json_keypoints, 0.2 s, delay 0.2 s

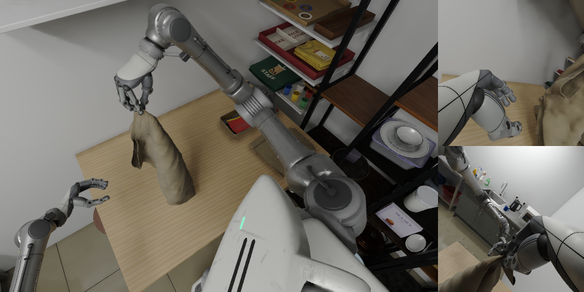R 609 -43 608, -3 20 -98, -14 97 20, 0, tips 17 40 135, 30 54 136, 7 57 137, -11 51 132. L 627 178 291, -21 -87 -45, -97 24 0, 40, tips 14 -23 134, 25 -79 136, 7 -78 135, -12 -79 132. Base. Camera 114 52 1087, 44 -35 -83, -60 -80 2
{"right": {"points": [612.5, -66.9, 725.6, 610.6, -53.0, 606.0, 607.9, -33.6, 610.0], "thumb": [16.7, 40.1, 135.3], "index": [30.0, 54.0, 135.7], "middle": [6.9, 57.1, 136.7], "ring": [-11.2, 51.2, 131.7]}, "left": {"points": [652.9, 282.4, 344.8, 598.5, 185.4, 290.9, 656.3, 171.3, 290.7], "thumb": [14.0, -22.7, 133.6], "index": [25.0, -78.6, 136.0], "middle": [6.6, -78.3, 135.2], "ring": [-11.6, -79.3, 131.6]}, "base": [0.0, 0.0, 0.000]}

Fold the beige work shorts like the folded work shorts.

{"right": {"points": [612.3, -66.8, 726.5, 610.3, -53.1, 606.9, 607.6, -33.7, 610.8], "thumb": [20.6, 70.3, 122.3], "index": [21.6, 39.3, 129.2], "middle": [5.7, 46.5, 131.4], "ring": [-11.2, 52.0, 131.7]}, "left": {"points": [648.1, 275.7, 357.0, 588.3, 178.5, 304.0, 662.4, 162.5, 304.0], "thumb": [12.9, -14.0, 133.6], "index": [25.0, -87.3, 134.7], "middle": [6.6, -87.7, 135.2], "ring": [-11.6, -88.1, 131.6]}, "base": [-0.2, 0.0, 0.000]}
